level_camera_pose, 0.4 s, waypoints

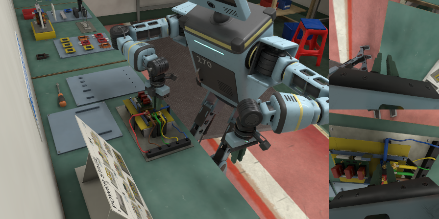R -9 813 1081, -1 100 -1, 71 0 -71, 14. L 285 767 721, -1 100 0, -91 -1 -41, 15. Base. Camera 911, 2 61 79, 100 -3 0
R498703520499600499571500429014 L571692430499600500409499459015 B500500500

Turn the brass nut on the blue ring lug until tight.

R498703520499600499599501514014
